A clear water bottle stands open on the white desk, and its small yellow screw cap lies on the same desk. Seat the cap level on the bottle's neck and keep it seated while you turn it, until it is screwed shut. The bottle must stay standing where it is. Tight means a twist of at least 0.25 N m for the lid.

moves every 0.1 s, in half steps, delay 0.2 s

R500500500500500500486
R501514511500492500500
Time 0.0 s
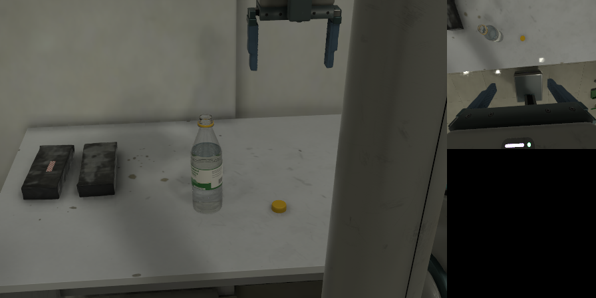C531 R527590470500600500600500508110e547510387

R502536528500480500474
R504562543500474500500
R506580550500470500486
R507592548500470500500
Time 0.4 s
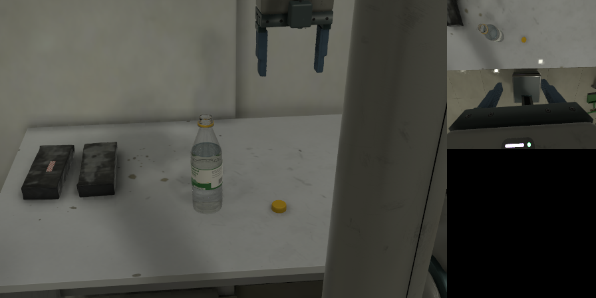C531 R528597475500600500598500519083e547513393

R507598546500470500487
R507600542500470500500
R505600539502470501500
R506600535502470501500
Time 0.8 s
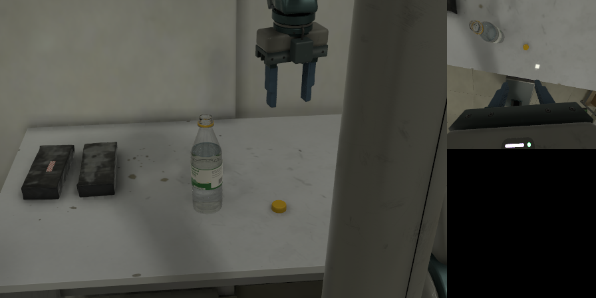C531 R529620485500600499591500543056e546522406

R504600535502472501500
R502602534500470500500
R502602534500470500500
R502602534502470501500
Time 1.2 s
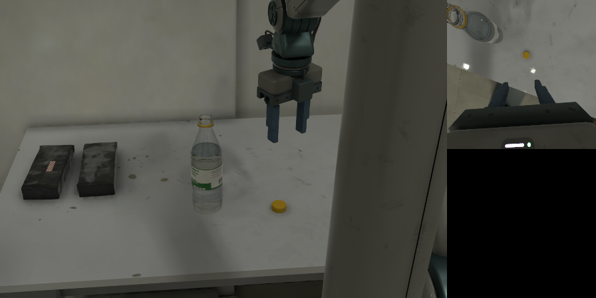C531 R530641493500600499579501561056e547533419

R501600534502472501500
R499594533500472500500
R497586532500470500500
R498570527502470501500
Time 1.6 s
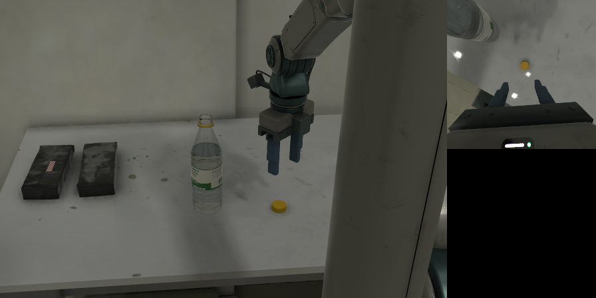C531 R530659499500600499567501574056e548548430

R498554520502470501500
R498534514502478499500
R498516508
R499502502500498500500
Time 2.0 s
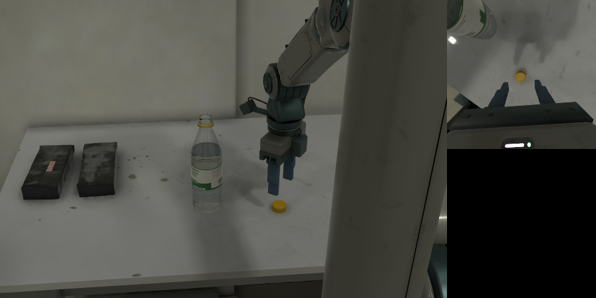C531 R530672504500600500550500587056e548559436

hold
hold
R499504498
R498526493
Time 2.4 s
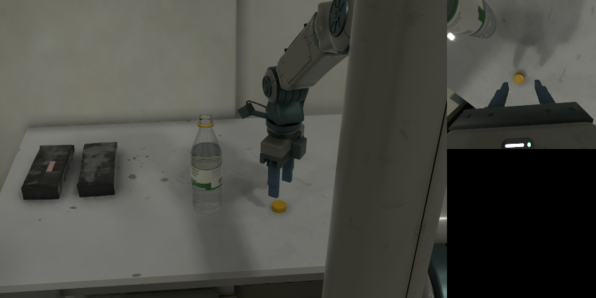C531 R530671504500600500550500587056e548559436

R499548489500500500495
R499552489
R500538494500500500496
R501524498
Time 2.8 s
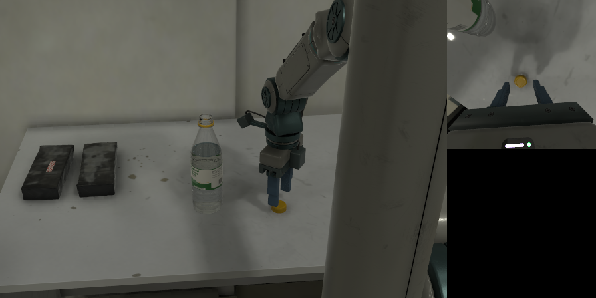C531 R530680502500600500550500587046e548563437

R500516500
hold
hold
R502498501500500500460
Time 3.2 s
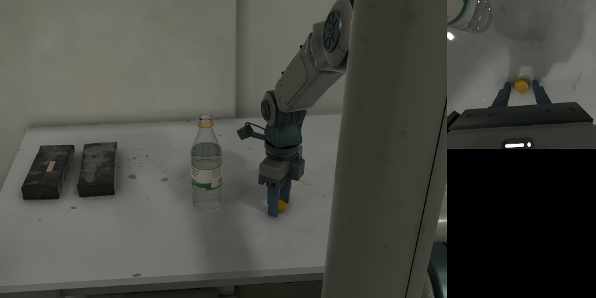C531 R530683502500600500550500587047e548566438

R502500501500500500460
R500500500500500500490
R500500500500500500490
R500500500500500500490
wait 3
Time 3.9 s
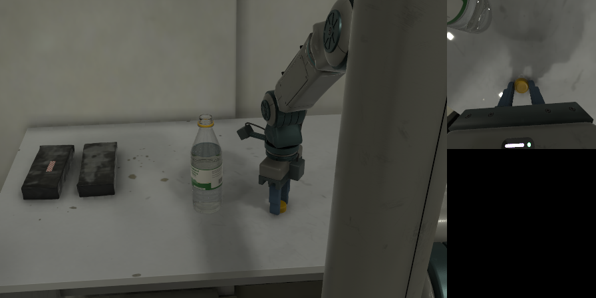C531 R530683502500600500550500587031e548566438

hold
R498476499500478500500
R496450499500458500500
R491416502500448500500
R484400499500448500500
R475388501500446500500
R468390501500446500500
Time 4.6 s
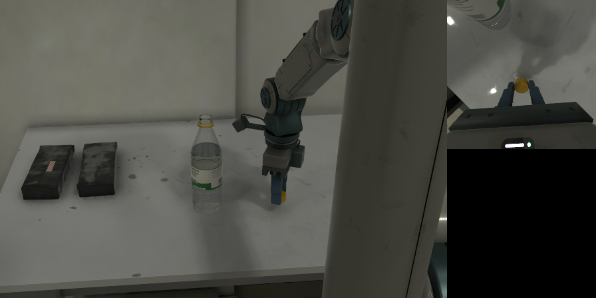C531 R528668502500600500519500598031e551556435

R462392503500448500500
R455396503498448499500
R449398504498448499500
R443402504500448500500
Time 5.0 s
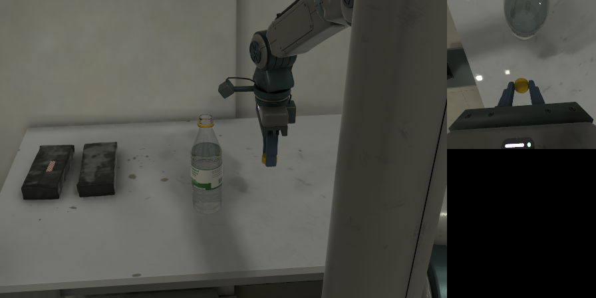C531 R520645502500600500480500598031e551547430

R434408504500448500500
R426416505500446500500
R423434506500446500500
R424454505500448500500
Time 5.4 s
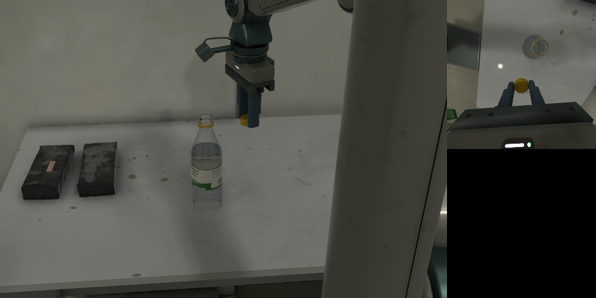C531 R509628503500600500449500586031e546545428

R434474504500448500500
R449490504500452500500
R472498504500468500500
hold
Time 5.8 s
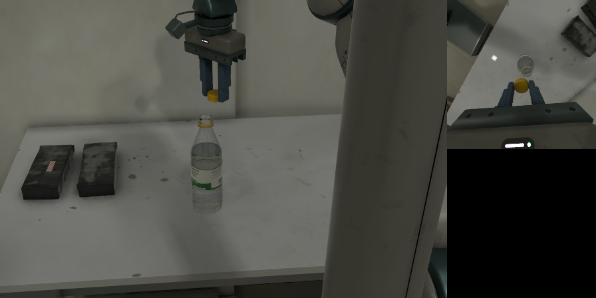C531 R494619504500600500421500561031e538549429

hold
hold
hold
R502522499
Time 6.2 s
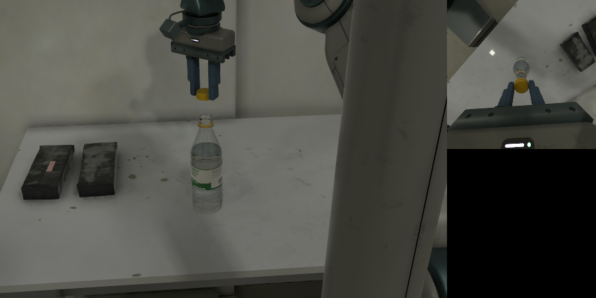C531 R492619505500600500415500553031e537550430

R502542499
R502546501
R499536502
R500528500
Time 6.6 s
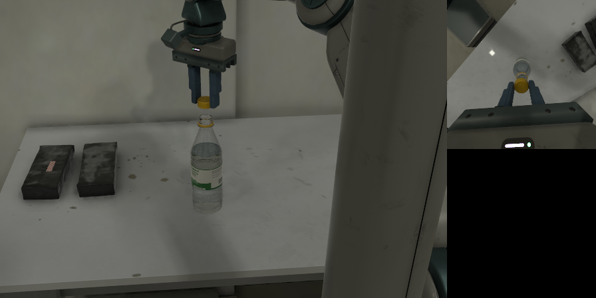C531 R492626505500600500415500553031e538552431

R500520500
R502514501
R502512499
R501508498
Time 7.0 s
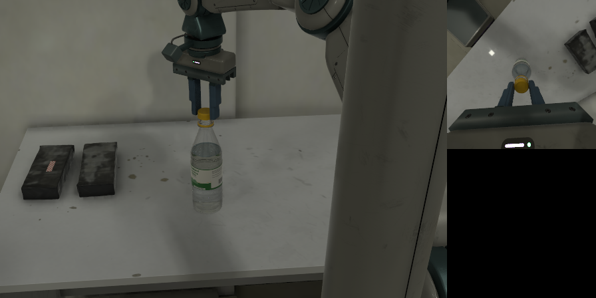C531 R492630505500600500415500553031e538553432

hold
hold
R500504500500516500500
R500508500500546500500
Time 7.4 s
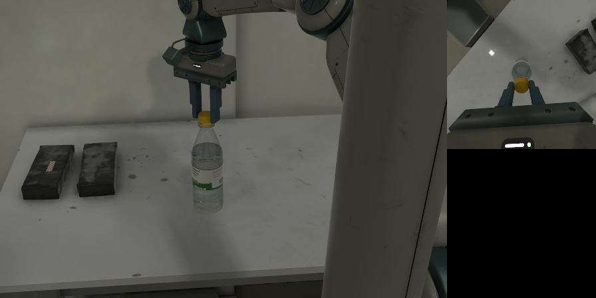C531 R492631505500600500415500553031e538553432

R500514500500574500500
R498520499500590500500
R500524500500598500500
R498526499500600500500
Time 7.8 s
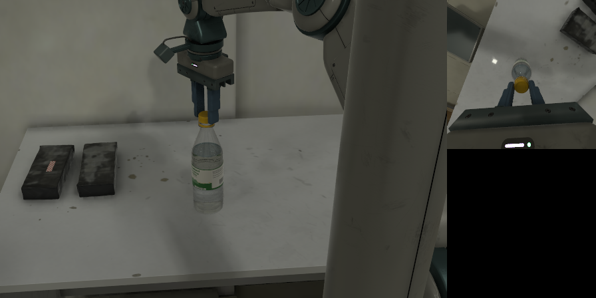C531 R493631505500600500447500585031e536553431

R500528500500602500500
R498530499500602500500
R498530499500602500500
R498530499500600500500
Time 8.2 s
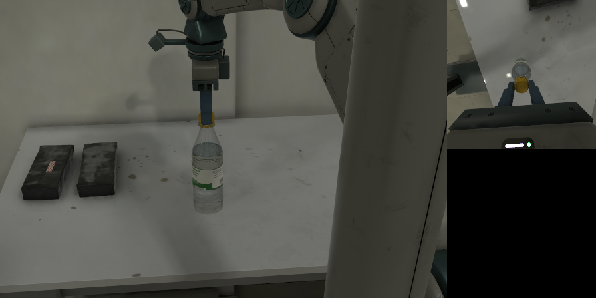C531 R493631505500600500525500597031e532552429

R498532499498600499500
R498532499498602499500
R498530499498602499500
R498530499498600501500
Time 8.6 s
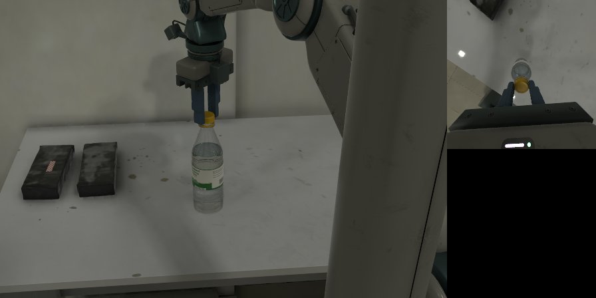C531 R493631505500600501577500564031e528551428

R498530499499600502500
R498532499498602499500
R498530499498602501500
R498532499498602501500
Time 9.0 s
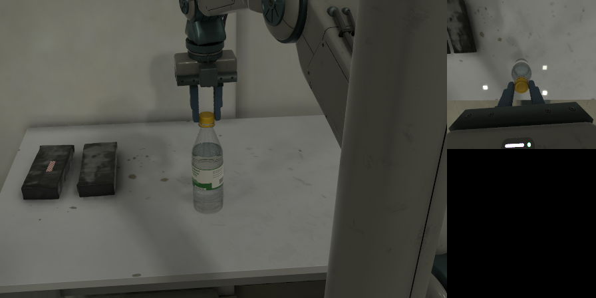C531 R493632505500600501599500489031e524550426

R498532499498600501500
R498532499498600501500
R498532499499582502500
R498532499499544502500
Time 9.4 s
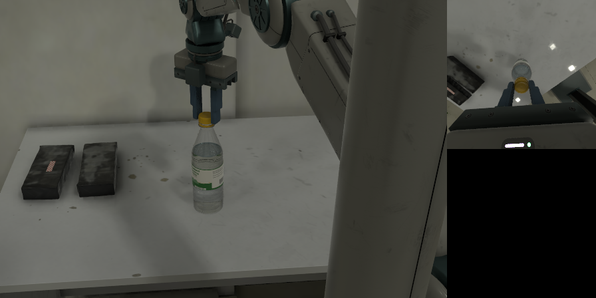C531 R493632505500600501574500433031e521551424

R498530499498514501500
hold
hold
R498520499
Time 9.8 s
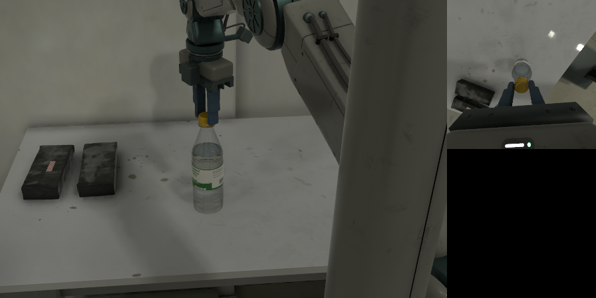C531 R493632505500600501560501420031e520550424

R498510499
R498508499
R498508499500500500510
hold
hold
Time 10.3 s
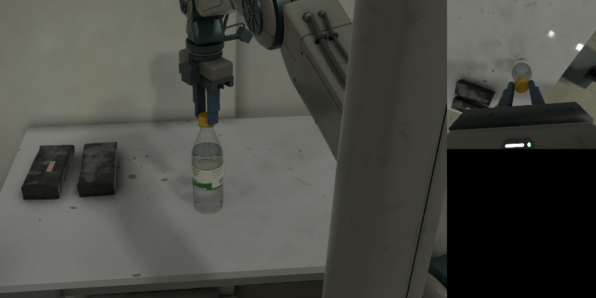C531 R493632505500600501560501420038e520550424

hold
R501496498
R500480500
R500462500
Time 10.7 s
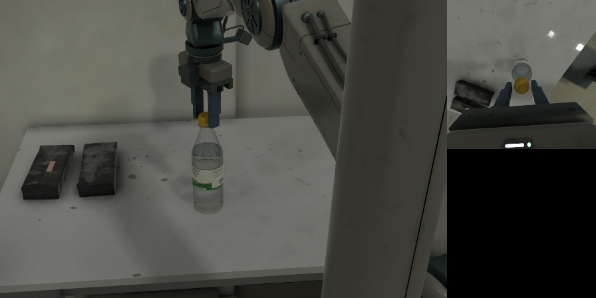C531 R492633505500600500560500420041e520550424

R502468501
hold
R500500500
R500500500500500500479
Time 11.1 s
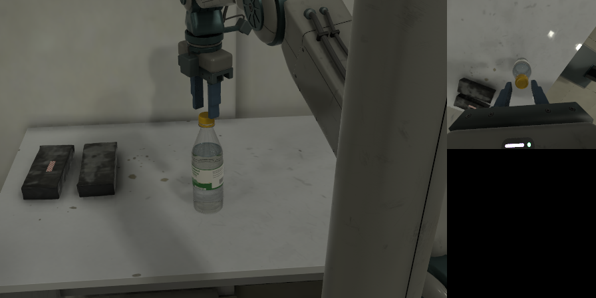C531 R493627505500600500560500420041e520548423

hold
hold
hold
hold
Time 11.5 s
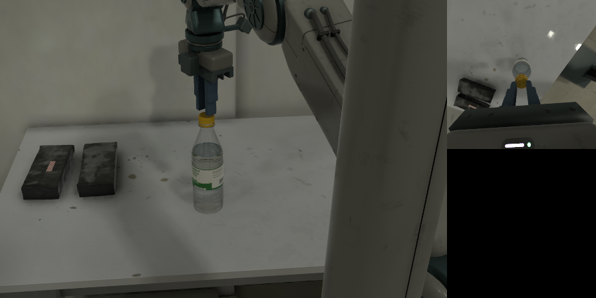C531 R493627505500600500560500420020e520548423

hold
R500506500500502500500
R500516500500506500500
R500524500500518500500
R500520500500532500500
R500524500498550499500
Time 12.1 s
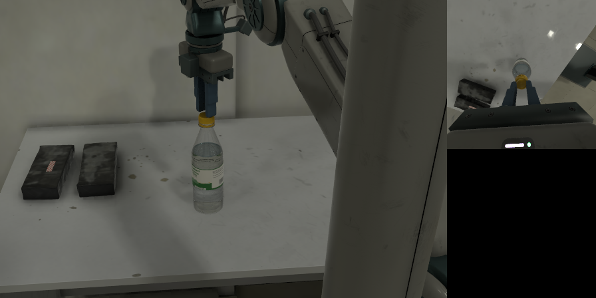C531 R492629505500600501557500418020e520549423

R500530500498564499500
R500534500498570499500
R500540500498570499500
R500544500498564499500
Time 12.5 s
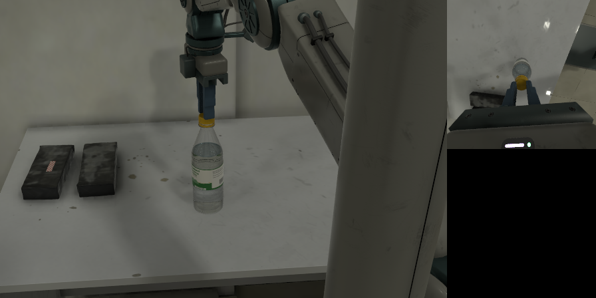C531 R493629505500600501517501401020e517550423

R500548500498554499500
R500552500498546499500
R500554500496542499500
R500554500496542499500
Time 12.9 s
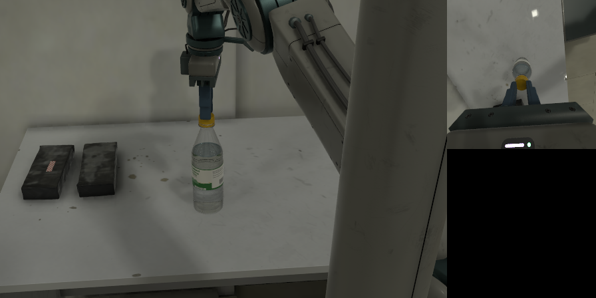C531 R493629505499600502478501402020e515550422

R500554500496542499500
R500554500497538497500
R500554500497528497500
R498506506500488500500
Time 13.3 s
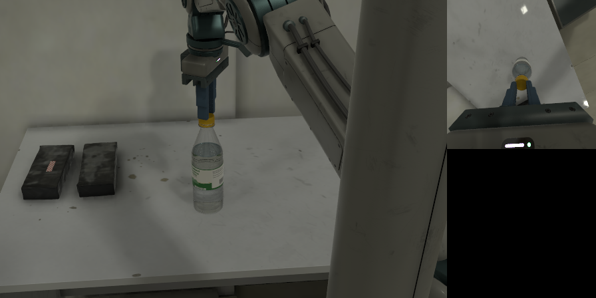C531 R493629505499600502453501412020e514551422

hold
hold
hold
hold
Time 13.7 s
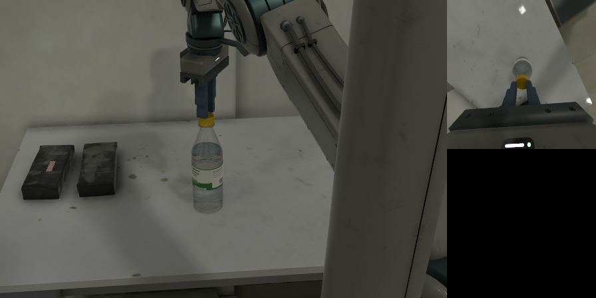C531 R492629505499600502458501409020e514551421

hold
R500492500
R500476500
R501456496
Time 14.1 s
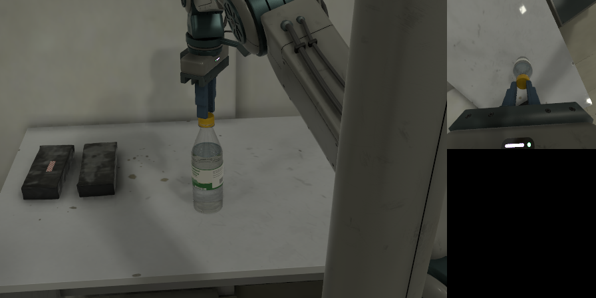C531 R492629505499600501457501410020e514550421

R505440491500500500540
R508420481500500500540
R510402474500500500540
R516396461500500500540
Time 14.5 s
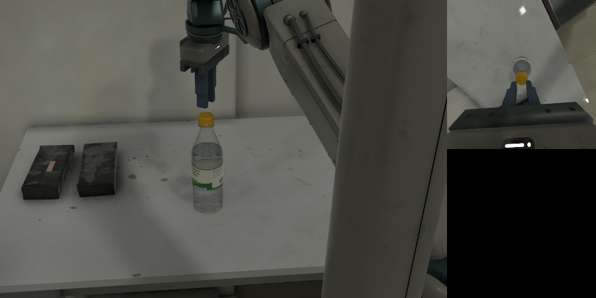C531 R493619504499600502457501410037e516545418

R519408458500500500540
R513444470498500499521
R505480489
hold
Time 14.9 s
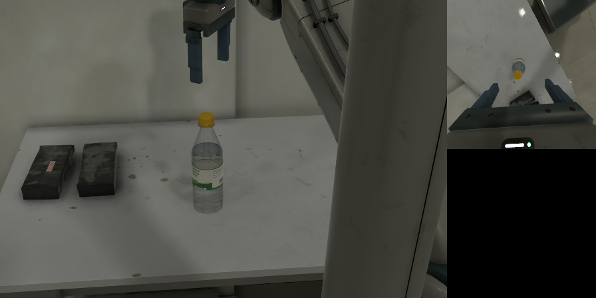C531 R496600497499600502457501410110e519534410

hold
hold
hold
R500500500
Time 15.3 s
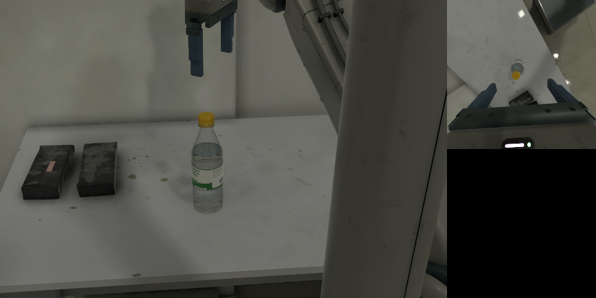C531 R496599496499600501457501410110e519534410

hold
hold
hold
hold
hold
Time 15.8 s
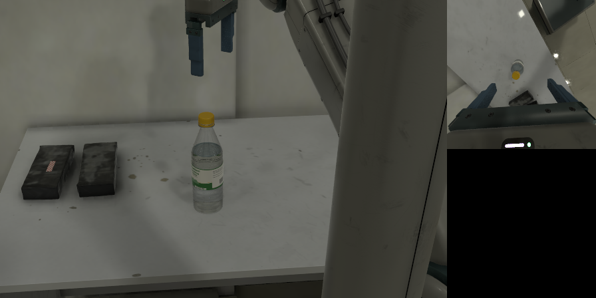C531 R496599496499600501457501410110e519534410

hold
hold
hold
hold
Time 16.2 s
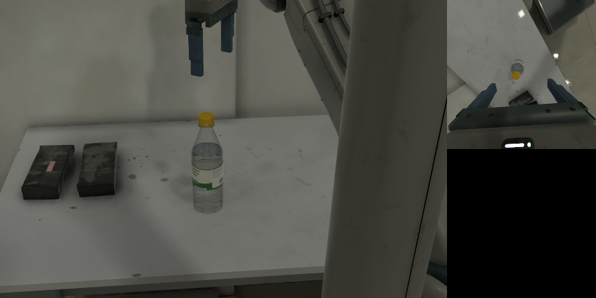C531 R496599496499600501457501410110e519534410

hold
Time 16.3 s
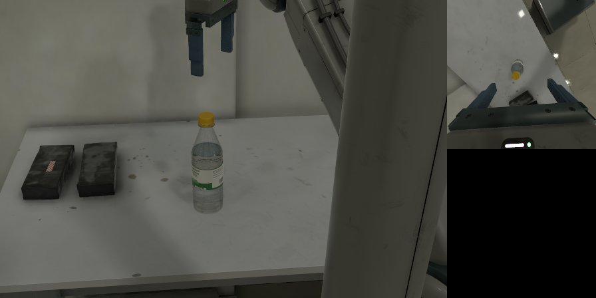C531 R496599496499600501457501410110e519534410

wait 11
R500500500
done
